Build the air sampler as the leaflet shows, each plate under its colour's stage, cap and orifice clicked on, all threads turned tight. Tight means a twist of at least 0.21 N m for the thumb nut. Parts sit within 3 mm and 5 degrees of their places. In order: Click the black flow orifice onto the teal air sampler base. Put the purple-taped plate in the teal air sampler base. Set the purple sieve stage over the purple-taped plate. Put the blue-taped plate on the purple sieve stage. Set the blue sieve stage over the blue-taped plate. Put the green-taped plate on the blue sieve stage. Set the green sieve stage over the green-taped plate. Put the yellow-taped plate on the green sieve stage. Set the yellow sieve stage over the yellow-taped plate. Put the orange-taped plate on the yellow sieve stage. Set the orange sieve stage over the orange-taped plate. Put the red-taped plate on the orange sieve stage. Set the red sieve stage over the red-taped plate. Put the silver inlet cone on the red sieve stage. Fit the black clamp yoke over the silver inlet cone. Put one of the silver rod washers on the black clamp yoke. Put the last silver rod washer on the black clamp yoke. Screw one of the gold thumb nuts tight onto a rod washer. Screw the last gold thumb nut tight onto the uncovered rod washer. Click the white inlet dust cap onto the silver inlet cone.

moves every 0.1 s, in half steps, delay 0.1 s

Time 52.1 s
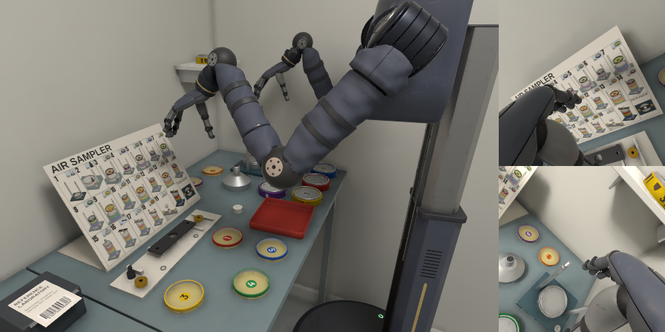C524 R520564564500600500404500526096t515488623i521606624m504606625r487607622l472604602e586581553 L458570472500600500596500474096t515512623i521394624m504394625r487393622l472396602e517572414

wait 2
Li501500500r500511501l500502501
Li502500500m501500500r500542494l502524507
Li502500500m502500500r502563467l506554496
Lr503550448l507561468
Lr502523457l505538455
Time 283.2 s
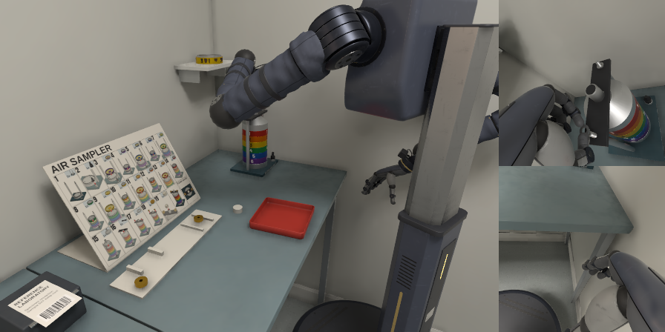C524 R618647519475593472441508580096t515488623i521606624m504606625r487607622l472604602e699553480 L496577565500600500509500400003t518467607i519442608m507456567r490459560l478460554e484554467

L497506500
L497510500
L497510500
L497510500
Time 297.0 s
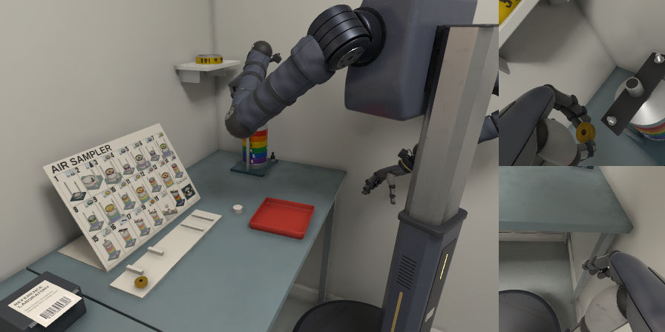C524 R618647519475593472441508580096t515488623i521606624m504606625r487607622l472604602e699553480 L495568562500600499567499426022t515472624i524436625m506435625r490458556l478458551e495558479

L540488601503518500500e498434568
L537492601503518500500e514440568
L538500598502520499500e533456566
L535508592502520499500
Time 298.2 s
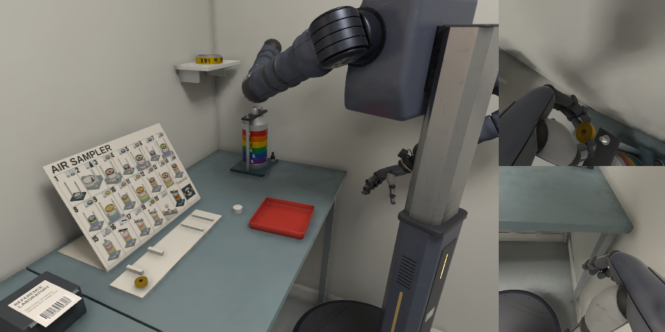C524 R618647519475593472441508580096t515488623i521606624m504606625r487607622l472604602e699553480 L509570598500600500549500413022t515472624i524436625m506435625r490458556l478458551e505543500

hold
L500504497
L503508497498500501500
L506510498498500504500
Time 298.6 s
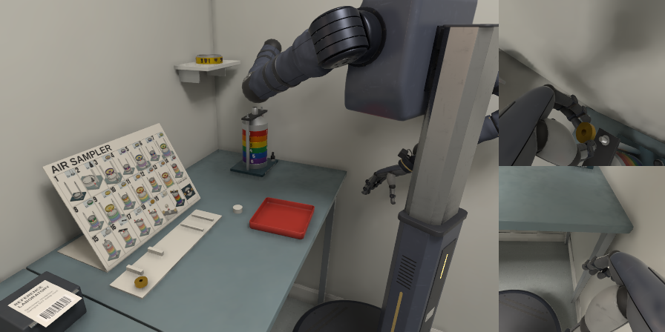C524 R618647519475593472441508580096t515488623i521606624m504606625r487607622l472604602e699553480 L510570597500600500549500413022t515472624i524436625m506435625r490458556l478458551e505544500

L507510499
L507510499500500503500
L506510498
L506510498498500501500
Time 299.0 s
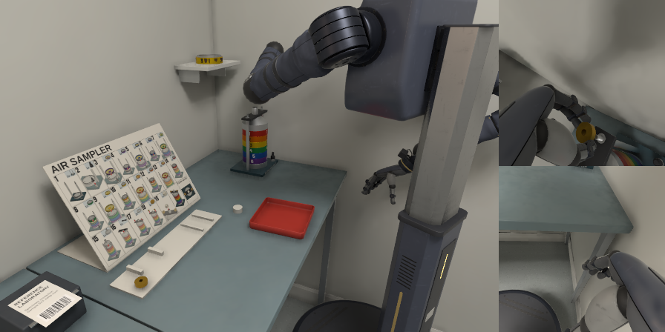C524 R618647519475593472441508580096t515488623i521606624m504606625r487607622l472604602e699553480 L511573597497600499549501413022t515472624i524436625m506435625r490458556l478458551e506545500

L503510497498500501500
L502510499
L500510500
L500508500
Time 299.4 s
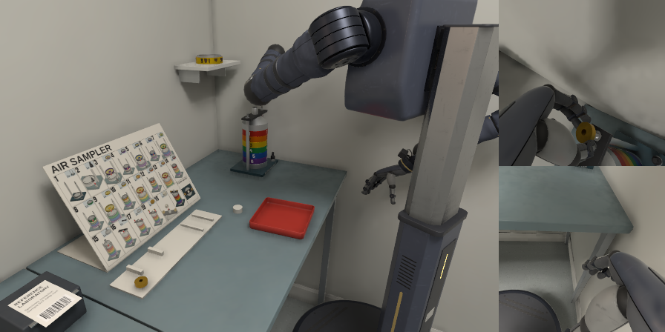C524 R618647519475593472441508580096t515488623i521606624m504606625r487607622l472604602e699553480 L511575597496600498549500413022t515472624i524436625m506435625r490458556l478458551e506546500

L500506500
L500504500i499506499m500507497r500499500
L500504500
L500508500
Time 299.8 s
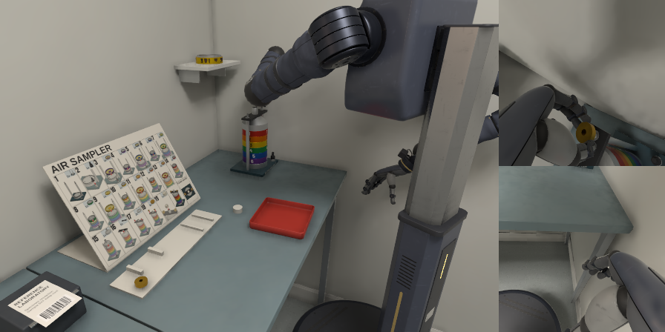C524 R618647519475593472441508580096t515488623i521606624m504606625r487607622l472604602e699553480 L511576597496600498549500413022t515473624i524436625m506435625r490458556l478458551e507546500

L500510500
L500512500
L500510500
L500506500
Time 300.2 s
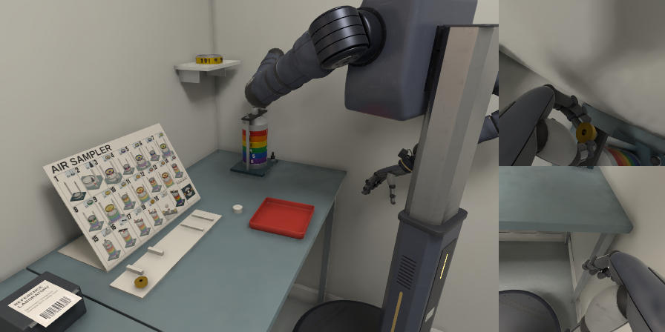C524 R618647519475593472441508580096t515488623i521606624m504606625r487607622l472604602e699553480 L511579597496600498549500413022t515473624i524436626m506435625r490457556l478458551e507547499

hold
hold
L499504498502500496500t501493498i500503499m500503498
L500502500502500493500t500499500i500501500m500501500
L513500507502500493500t500501500i500499500m500499500e495490504
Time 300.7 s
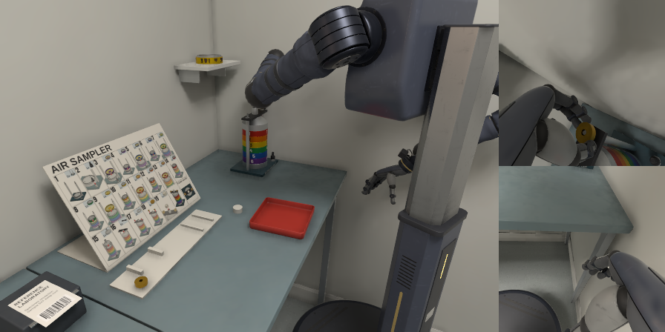C524 R618647519475593472441508580096t515488623i521606624m504606625r487607622l472604602e699553480 L511579597498600499549500413023t515473624i524436626m506435625r490457556l478458551e507548499

L527498514t500503500i500497500m500497500e497478512
L518498516t500504500i500495500m500497500e498476514
L497498512t500503500i500496500e495478509
L478498502t500501500i500497500m500499500r500501502l501502502e483482498
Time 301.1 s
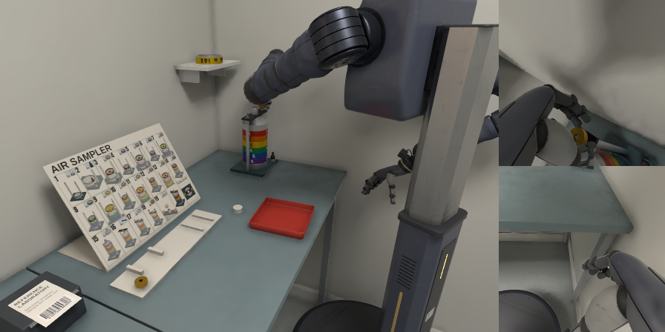C524 R618647519475593472441508580096t515488623i521606624m504606625r487607622l472604602e699553480 L515579600500600500549500413030t515477624i524432626m506431625r490457556l478458551e506543501

L467500491r500502506l500501503e477490490
L456500484t500499500l501502506
L451500478r500501504
L476502463t496493499r500500502
